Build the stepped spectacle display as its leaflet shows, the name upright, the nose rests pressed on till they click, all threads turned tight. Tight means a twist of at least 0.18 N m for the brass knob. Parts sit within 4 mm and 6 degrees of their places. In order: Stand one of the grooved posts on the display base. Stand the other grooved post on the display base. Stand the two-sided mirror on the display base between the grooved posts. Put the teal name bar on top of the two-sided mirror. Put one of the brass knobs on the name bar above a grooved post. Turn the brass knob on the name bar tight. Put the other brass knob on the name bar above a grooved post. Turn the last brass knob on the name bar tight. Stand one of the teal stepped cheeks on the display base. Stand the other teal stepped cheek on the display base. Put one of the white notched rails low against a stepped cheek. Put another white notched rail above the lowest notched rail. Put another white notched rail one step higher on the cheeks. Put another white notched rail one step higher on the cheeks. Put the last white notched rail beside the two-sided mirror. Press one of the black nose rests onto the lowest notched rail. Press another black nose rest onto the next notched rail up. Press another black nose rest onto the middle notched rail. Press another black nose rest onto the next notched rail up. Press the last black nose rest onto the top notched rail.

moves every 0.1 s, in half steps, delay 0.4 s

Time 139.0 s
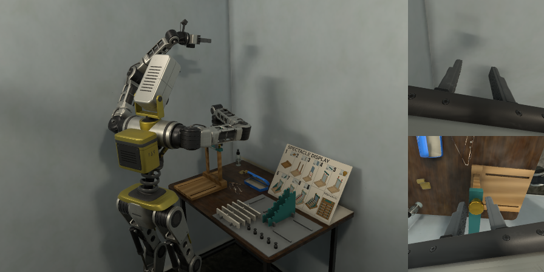C520 R510692736500600500438500421033e538647669 L502545759582517555556500417048e404584734

R500500500498392500500
R500500500500392500500
R500500500500392500500
R502500500500392498500e502488500
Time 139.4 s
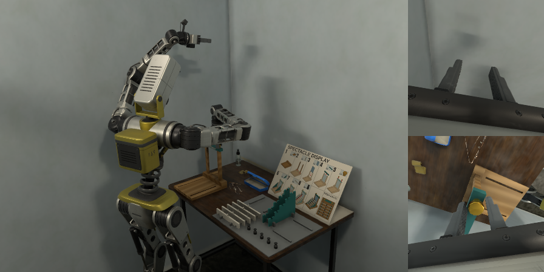C520 R510693736500600500484500401033e538646669 L502545759582517555556500417048e404584734

R500500500500392498500
R500498500500392500500
R500500500500392500500
R500500500500392500500
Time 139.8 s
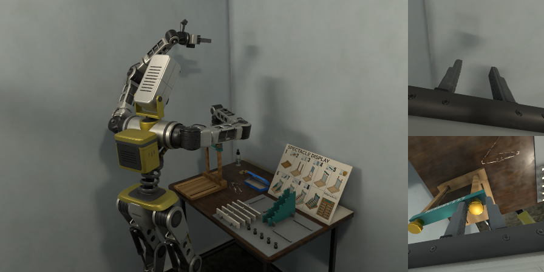C520 R510693736500600500562500422033e538644669 L502545759582517555556500417048e404584734

R500500500500392498500e500494500
R500500500500392498500
R500500500500392500500
R500500500498392500500
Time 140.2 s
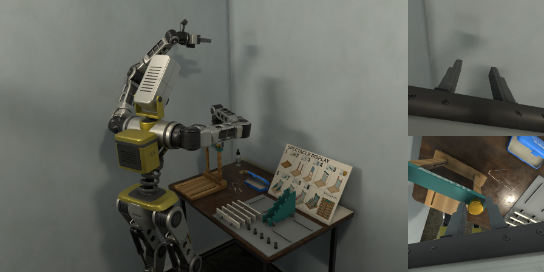C520 R510693736500600500600500493033e538644669 L502545759582517555556500417048e404584734

R500500500500394498500e500490502
R500500500500392498500
R500500500500392500500
R500500500500392500500
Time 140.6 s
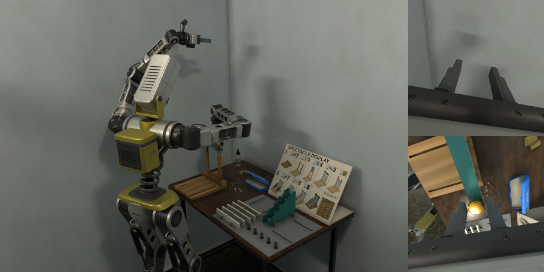C520 R510693736500600500572500569033e538643669 L502545759582517555556500417048e404583734

R500500500500392500500
R500500500500392500500e502492498
R500500500500410500500
R502498500500452500500
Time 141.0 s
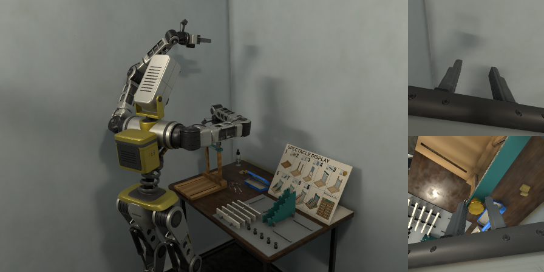C520 R510693736500600500498500600033e538642669 L502545759582517555556500417048e404584734

R500500500
hold
R500502500500500500467
hold
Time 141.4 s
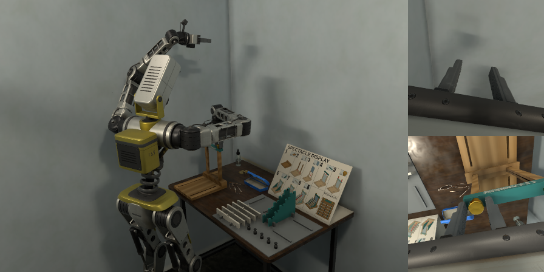C520 R510693736500600500434500575033e538641669 L502545759582517555556500417048e404584734

hold
hold
R500500500500518500500
R500500500500560500500
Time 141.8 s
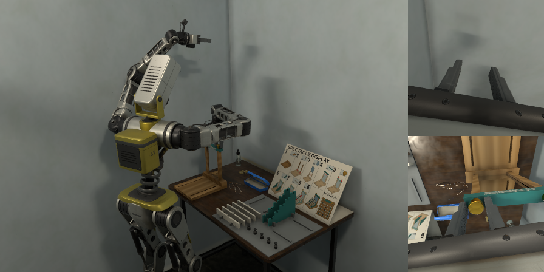C520 R510693736500600500432500573025e538641669 L502545759582517555556500417048e404584734

R500500500500596500500
R500500500500608500500e500500500
R500500500500608500500
R500500500500608500500
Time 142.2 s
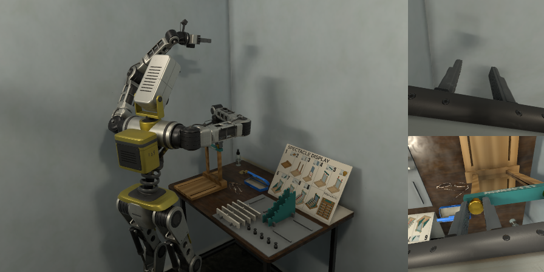C520 R510693736500600500449500586024e538642669 L502545759582517555556500417048e404584734

R500500500500608500500
R500500500500610500500e500498500
R500500500500610500500
R500500500502608500500
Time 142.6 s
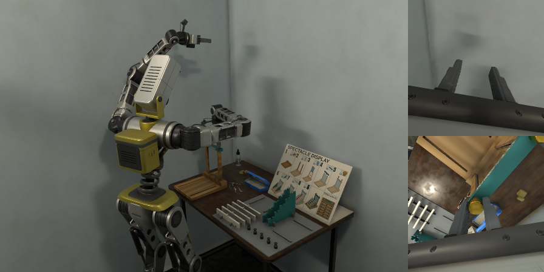C520 R510693736500600500528500596024e538642669 L502545759582517555556500417048e404584734

R500500500502608500500
R500500500500610502500
R500500502500610502500e500498500
R500500500502608500500
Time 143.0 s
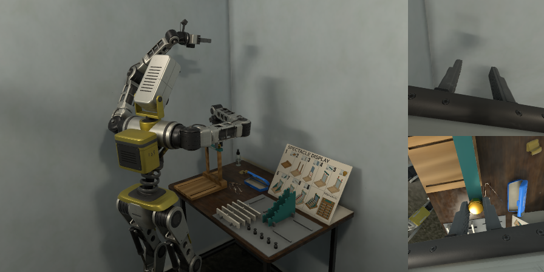C520 R510693736500600500590500543024e538643670 L502545759582517555556500417048e404584734

R500502500502608500500
R500502500500610502500
R500502500500610502500
R500502500502608502500e500506500
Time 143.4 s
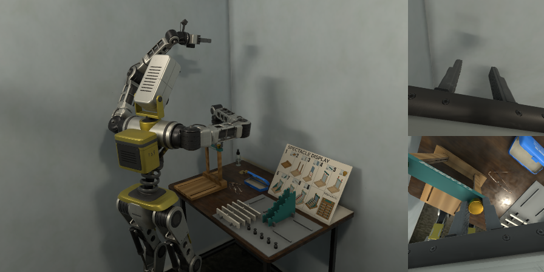C520 R510693736500600500593500462024e538643670 L502545759582517555556500417048e404584734

R500502500502600502500
R500502500502578502500
R502500502502560500500
R502500502502554500500
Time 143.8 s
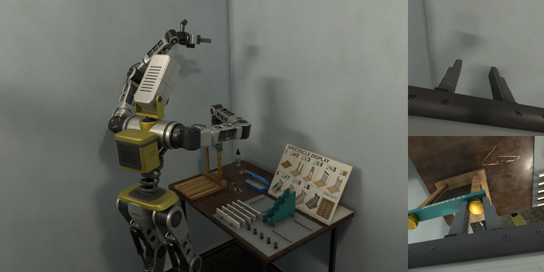C520 R510693736500600500534499406024e538645670 L502545759582517555556500417048e404584734

R500500500500554500500e502496498
R500502500500554500500
R500502500500556500500
R500500500500554500500
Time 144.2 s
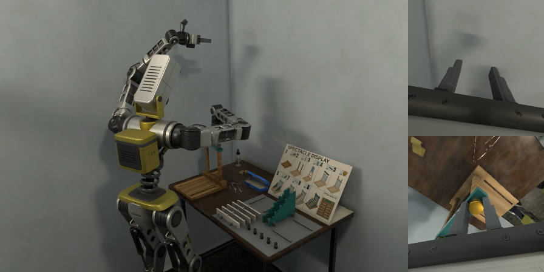C520 R511693736500600500485500401025e538647670 L502545759582517555556500417048e404584734

R500500500500546500500
R500500500500526500500
hold
hold
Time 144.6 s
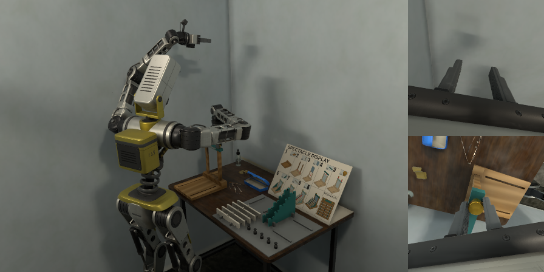C520 R510693736500600500447500415025e538647670 L502545759582517555556500417048e404584734

R500500500500502500513
hold
hold
hold
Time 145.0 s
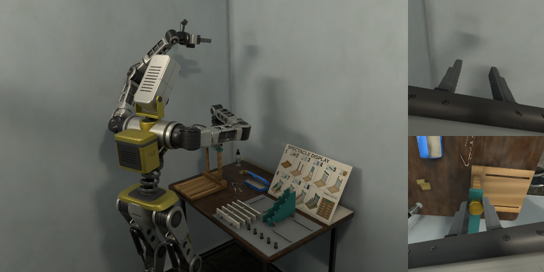C520 R511693736500600500438500421024e538647670 L502545759582517555556500417048e404584734

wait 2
R500480500500498500500
R504460496500494500500
R527466476500484500500
R551486453500474500500
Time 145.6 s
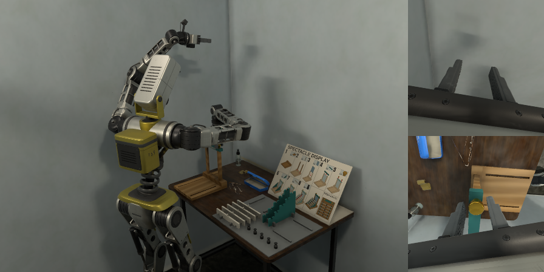C520 R511693736500600500438500422037e538647670 L502545759582517555556500417048e404584734

R566508438500470500500
R572524432500470500487e543508415
R572532432500470500500e537504416
R572534432498470500500
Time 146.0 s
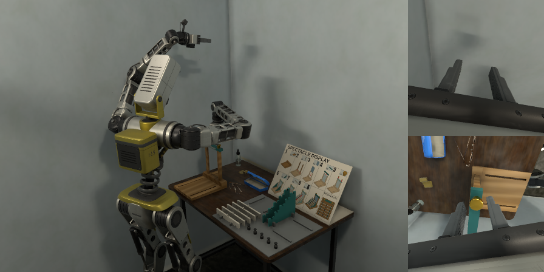C520 R515687732500600500445500417037e542644664 L502545759582517555556500417048e404584734

R572532430498470500500
R570532430500470500500
R570532428500470500500
R570532428500470500500
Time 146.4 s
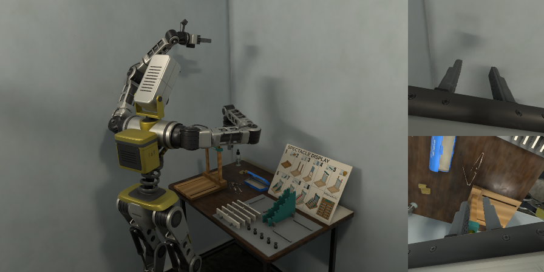C520 R530692717500600500466501406024e550646645 L502545759582517555556500417048e404584734

R568532428500470500500
R566532426498468500500
R564532424498468498500
R561534422500470498500
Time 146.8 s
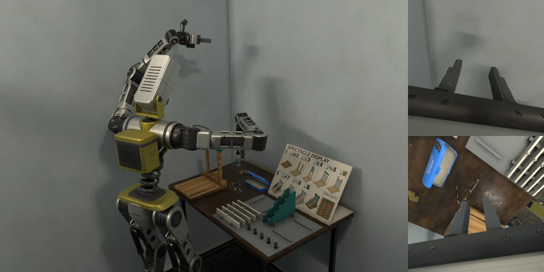C520 R546699701500600501489501401024e552647627 L502545759582517555556500417048e404584734

R559534418500470500500
R555532417500470500500
R549532415500468500500
R545532413498468500500
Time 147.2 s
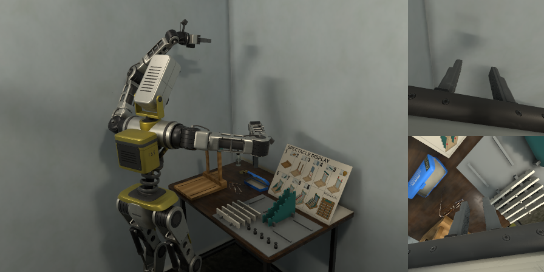C520 R560706684500600500513500401024e551646610 L502545759582517555556500417048e404584734

R543532409498470498500
R539534412500472500500
R530540430500476500500
R519544453500480500500
